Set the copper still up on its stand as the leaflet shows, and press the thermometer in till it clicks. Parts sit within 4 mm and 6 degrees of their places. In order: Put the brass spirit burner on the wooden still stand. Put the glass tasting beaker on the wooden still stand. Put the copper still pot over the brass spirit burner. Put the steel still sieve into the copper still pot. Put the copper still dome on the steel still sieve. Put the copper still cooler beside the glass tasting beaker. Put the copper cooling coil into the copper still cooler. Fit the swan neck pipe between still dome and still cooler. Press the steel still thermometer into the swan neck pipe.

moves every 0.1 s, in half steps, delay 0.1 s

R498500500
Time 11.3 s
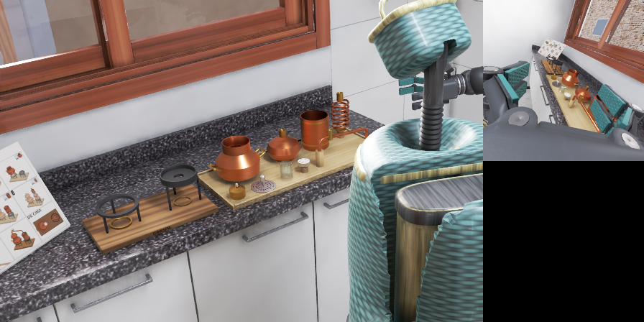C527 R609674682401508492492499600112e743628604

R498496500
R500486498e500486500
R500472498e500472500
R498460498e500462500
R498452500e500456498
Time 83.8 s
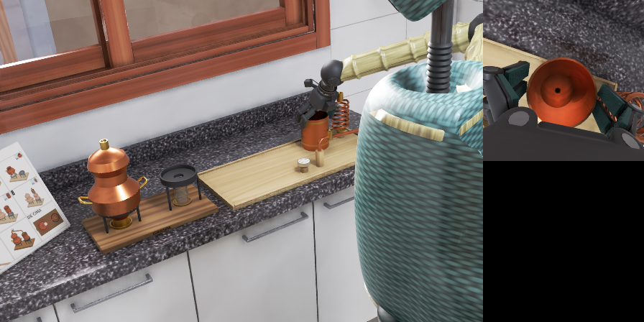C527 R544717747472586543584500554111e667631682

hold
R500498498500500498478
hold
hold
R502500498
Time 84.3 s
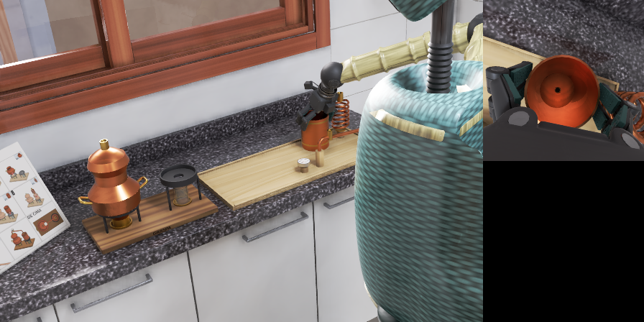C527 R544717747473586543584500554099e667631682

R500496498
R500486498
R500474498
R500468498
R497468496
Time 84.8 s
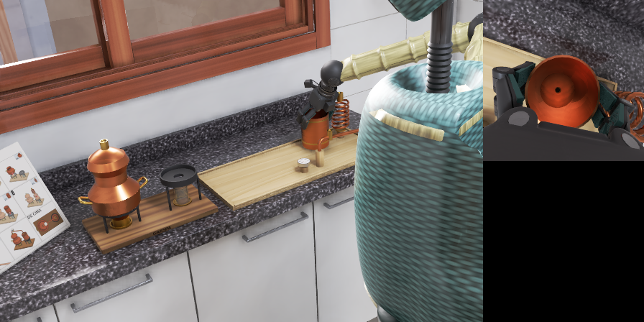C527 R544714747473586543584500554099e668630682

R497478496
R500492498
R502498500
hold
hold
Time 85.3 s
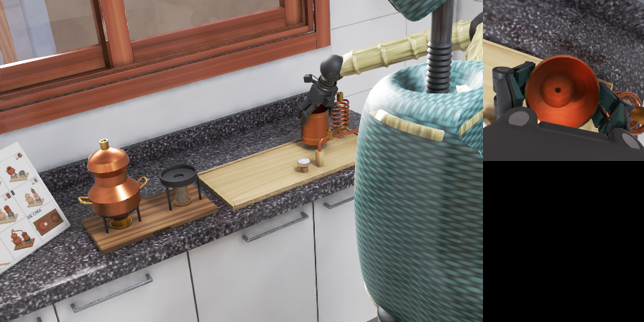C527 R544711747473586543584500554099e668630682

hold
R497496496
R495494495
hold
hold
hold
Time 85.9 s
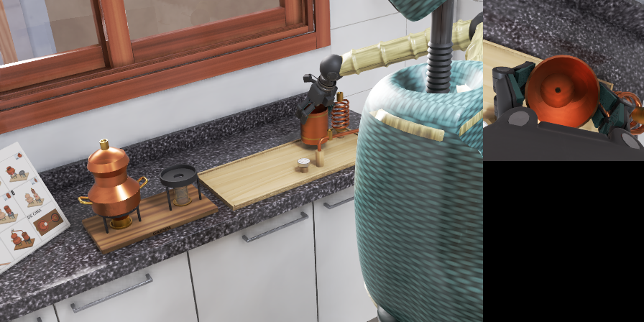C527 R543710747473586543584500554099e668629682

R497486496
R492474491
R476458481
R459446468e483486506
R442440455
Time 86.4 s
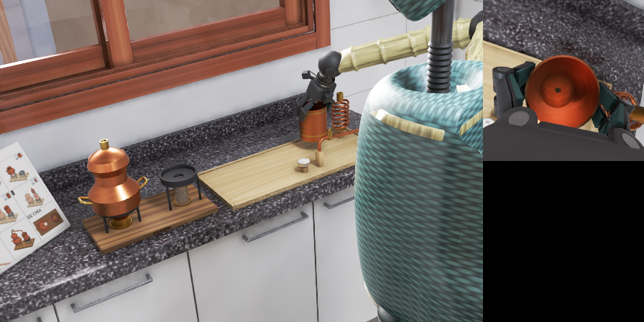C527 R540704744473586543584500554099e666627682

R429444445
R420446441
R420452439
R420458439
R422462440
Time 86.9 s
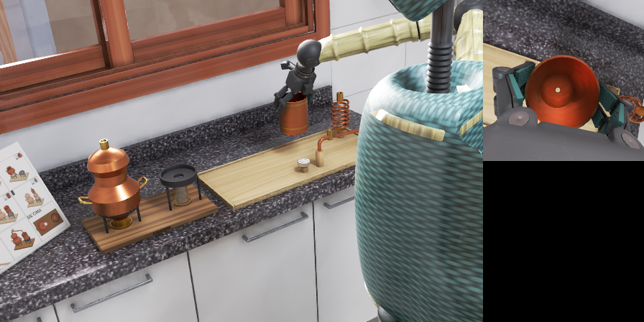C527 R520690729473586543584499554099e650617686

R422464440
R418464437e424466507
R415464436e424470506
R417466435
R418466437
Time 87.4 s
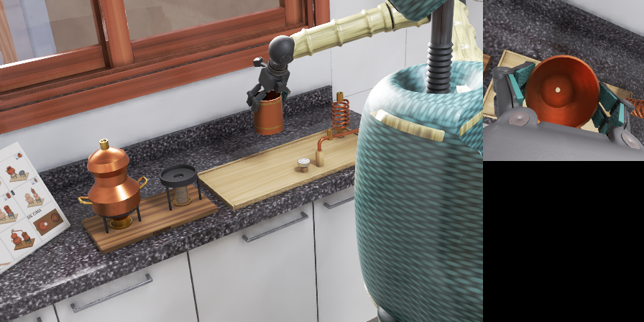C527 R498681713473586543584499554099e629607687

R418468439
R418468437
R420472437
R419472435500498502500
R417474435e415478485
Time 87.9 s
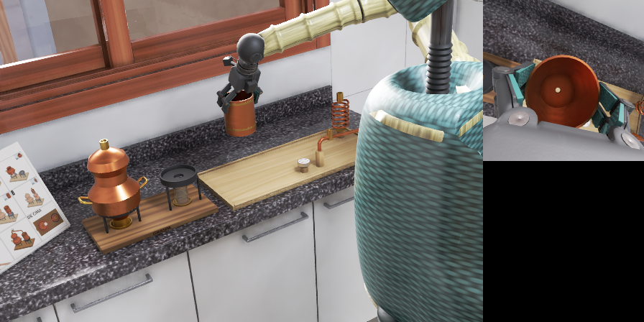C527 R476674696473586543584499554099e606598685

R417478435e413484483
R418482437e412484479
R418484437e411486475
R419490435
R417498433
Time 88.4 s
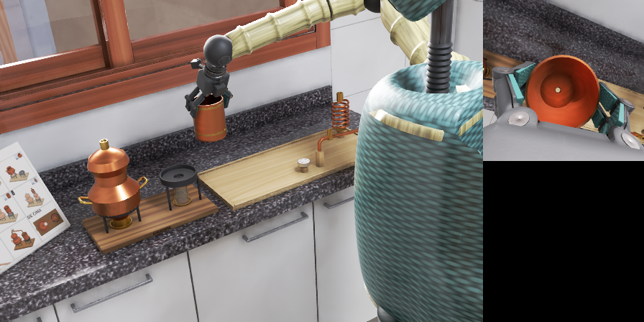C527 R453669679473586543584499554099e581594678

R420506437
R429518445500500500500
R442528455
R454540463
R468548474
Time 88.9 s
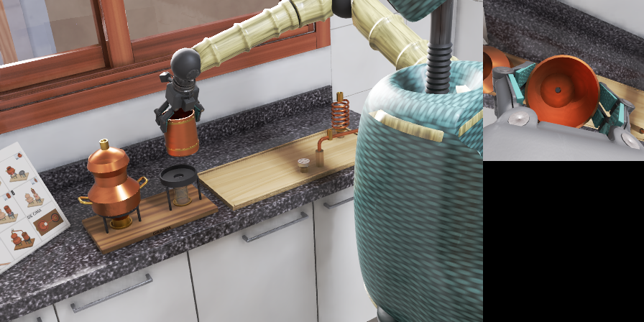C527 R433674664473586543584499554099e560595671

R483552485
R493546493
R499540496
R502534498
R502526498
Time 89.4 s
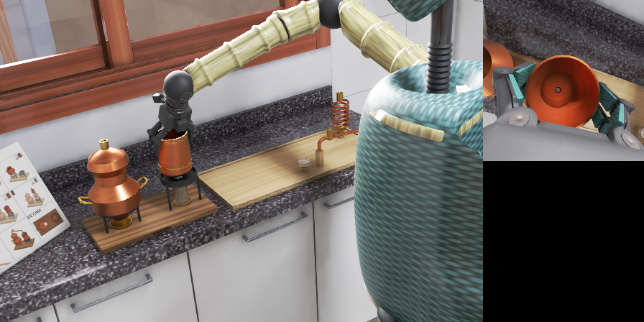C527 R430687661473586543584499554099e554601670

R502520498
R502510502
R502504500
R500502500
R498500498
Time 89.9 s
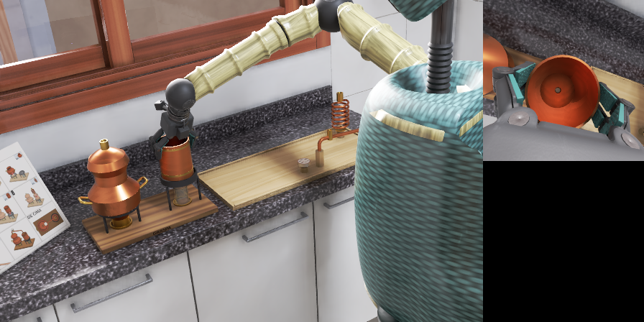C527 R430691661473586543584499554099e554603671

hold
hold
R499496496
R499494494
hold
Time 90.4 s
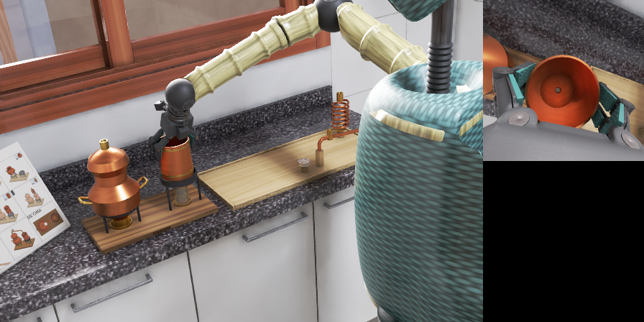C527 R430691661473586543584499554099e554602670

hold
R499500496
hold
R499502496
hold
hold
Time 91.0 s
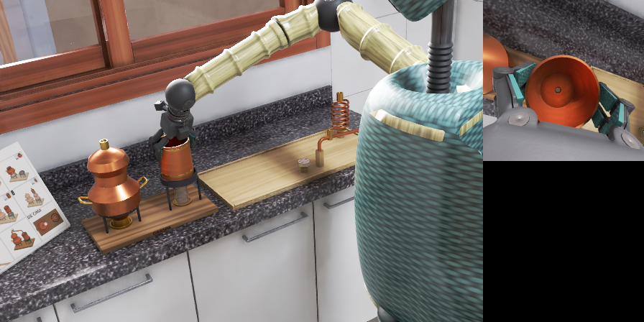C527 R430691661473586544584499554099e554602670

R500498498500500500500
hold
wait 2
R500498498500500500500
hold
hold
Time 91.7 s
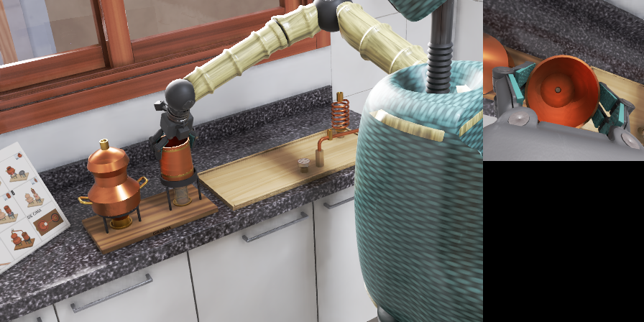C527 R430691661474586544584498554099e553602670

hold
R500500500500500500512
hold
hold
hold
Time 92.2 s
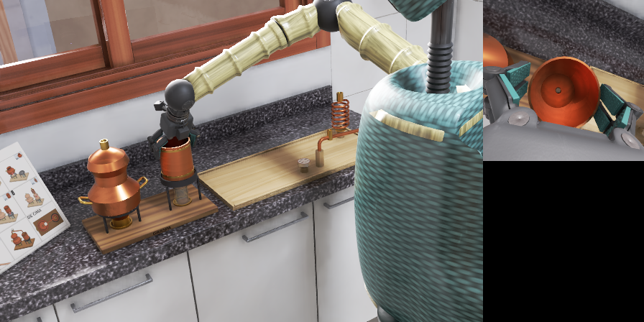C527 R430691661474586544584498554111e553602670

hold
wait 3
R502500500498500500500
R504500501496500503500
hold
R500500500500500500500
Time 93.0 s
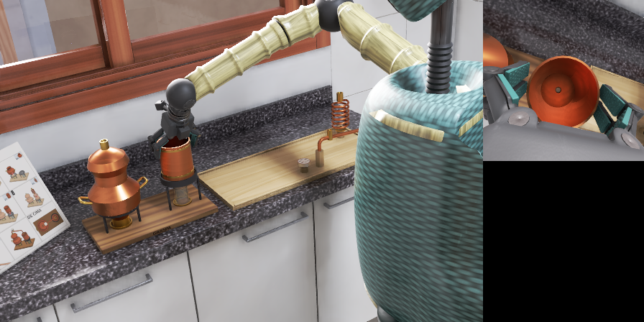C527 R431691661473586543584500554111e555602671

hold
hold
R500494498
R502484498
R500464498
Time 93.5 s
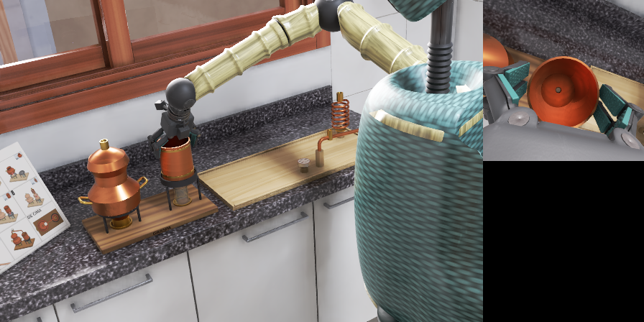C527 R431690661473586543584499554111e555602670

R500442498
R505434503
R514440509
R534452526
R556462542500500500460
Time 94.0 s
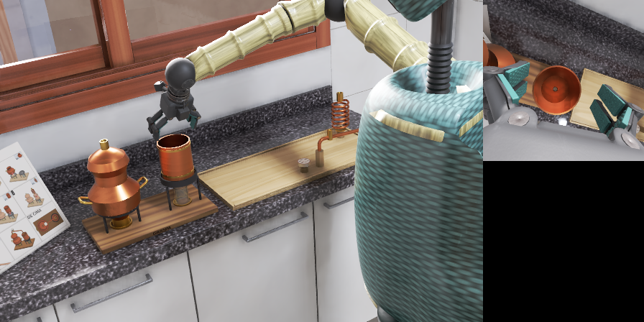C527 R434675664473586543584499554111e562594671

R572474555500500500460
R582480561500500500460
R584486560500500500460
R584490560e596508531
R584496562e594514530
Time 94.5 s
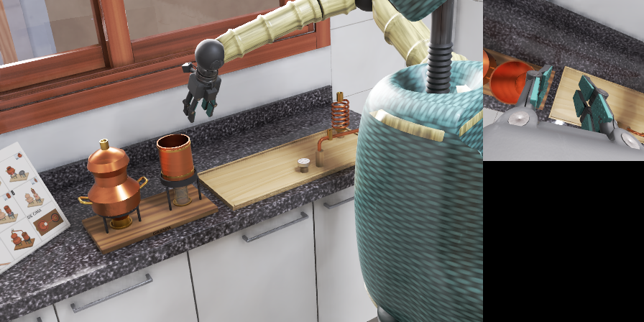C527 R456669680472586543584500554046e587593680

R585498564500498498500e593514524
R584498562e594514519
R584498560
R584500562
R584502562
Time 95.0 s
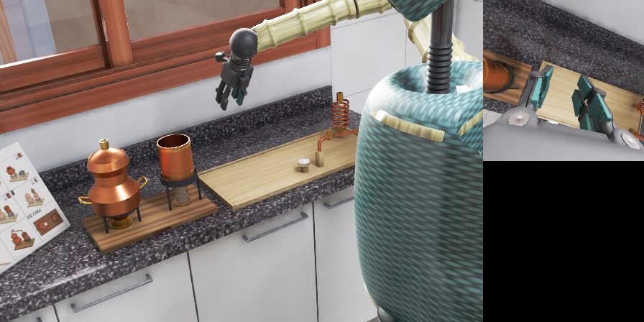C527 R480669697472586543583500555046e613597685

R584504560
R584504560502500500500
R584504562
R584504562e588540500
R584506560e585540497
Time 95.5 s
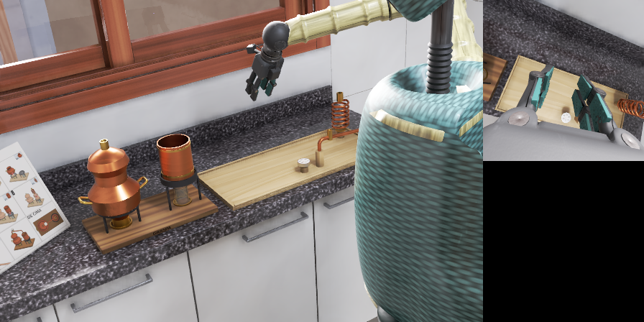C527 R503670714471586543583500556046e638606686

R584508562
R584506560500500500500
R584506560
R584508560
R584510560
